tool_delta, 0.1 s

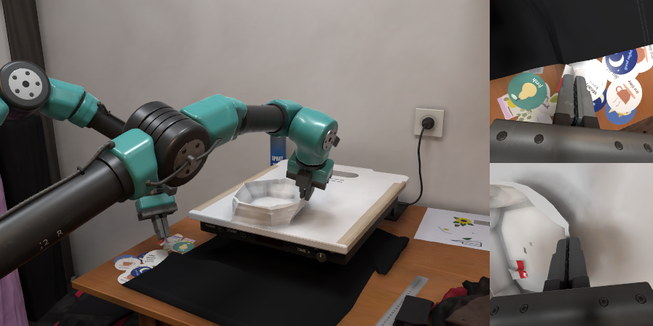R 137 409 1117, -2 89 46, 89 23 -40, 2. L -229 542 1184, 25 85 -47, -88 -1 -48, 2. Camera 602, -1 29 96, 100 3 0

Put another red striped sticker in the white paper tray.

R500500500500500500503 L508500488501499497503
